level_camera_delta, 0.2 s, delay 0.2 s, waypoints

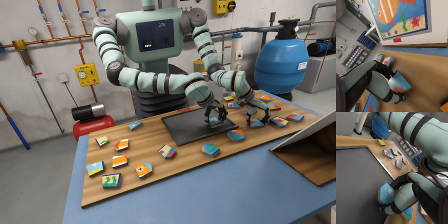R 149 386 596, -1 100 -1, 91 1 41, 46, tips 13 8 105, 18 66 105, 4 68 105. L 319 409 596, -1 100 0, -100 -1 3, 43, tips 13 -8 105, 18 -64 105, 3 -62 105. Base. Camera 434, -5 48 88, 99 10 0

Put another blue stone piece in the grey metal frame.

R500512499500500500486t500506500i500496500m500497500 L500500500500500500486t500495500i500502500m500502499 B500500500
